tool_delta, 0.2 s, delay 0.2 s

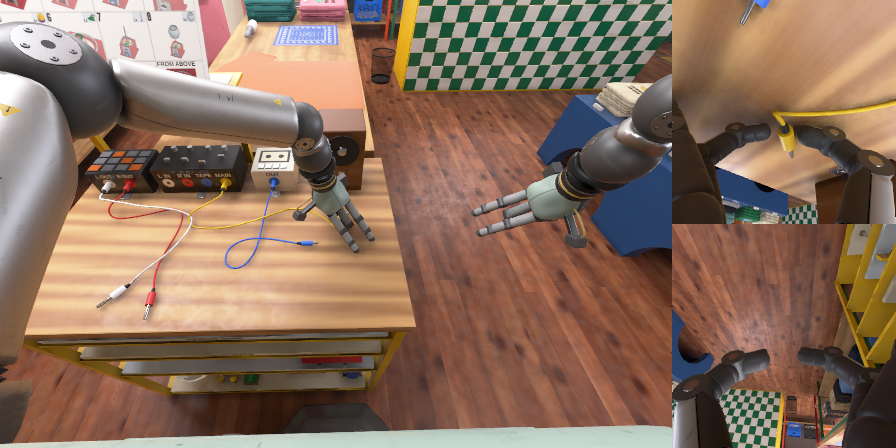R 405 442 380, 11 94 31, -99 12 -1, 25, tips 0 -22 128, 23 102 129, 0 20 131, -23 102 129. L 6 539 460, 22 97 8, -59 7 80, 24, tips 0 22 129, 23 -101 131, 0 -20 130, -23 -102 129. Base. Camera 542, 0 77 64, 100 0 0

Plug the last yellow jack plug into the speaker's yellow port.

R500500500t500500500i500500500m500500500r500500500 L500500500500500500490t500495500i500498498m500505500r500500500 B500500500
